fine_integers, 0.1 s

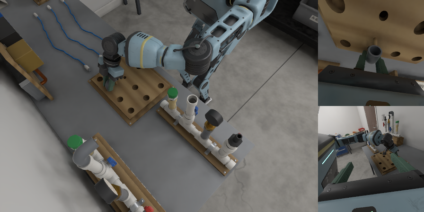R 392 -231 1147, 20 96 -18, 98 -21 -1, 110. L 667 56 897, 45 5 -89, -10 99 1, 26. Base. Camera 754 592 1637, -24 -38 -89, -79 61 -5
39238,-23060,114726,-15055,-12169,-12525,11000,66717,5600,89656,-1352,26708,395,2619,0,0,0

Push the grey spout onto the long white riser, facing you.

39233,-23062,114730,-15054,-12169,-12527,11000,66504,5954,92356,-1350,26701,394,93,-7,16,0
